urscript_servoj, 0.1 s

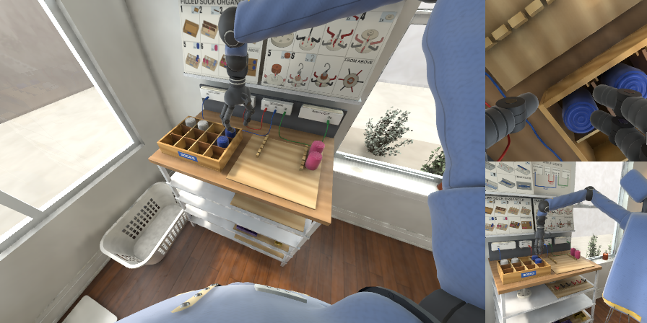R joints 119 16 -115 98 -69 25 51, 766 20 121, 0 1 -100, -50 87 1, 57, tips 0 -41 177, 15 38 178, -15 38 178. Torso joints 572. Camera 137 -2 548, 68 0 -73, 0 -100 0
servoj([2.0821, 0.2719, -2.0133, 1.7097, -1.1989, 0.4414, 0.8921])
rq_move(160)
set_thumb([0.000, -0.041, 0.177])
set_index([0.015, 0.038, 0.178])
set_middle([-0.015, 0.038, 0.178])
set_torso([0.572])

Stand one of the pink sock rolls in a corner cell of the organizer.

servoj([2.1263, 0.3465, -2.0410, 1.8002, -1.1811, 0.4448, 0.7414])
rq_move(161)
set_thumb([0.000, -0.040, 0.176])
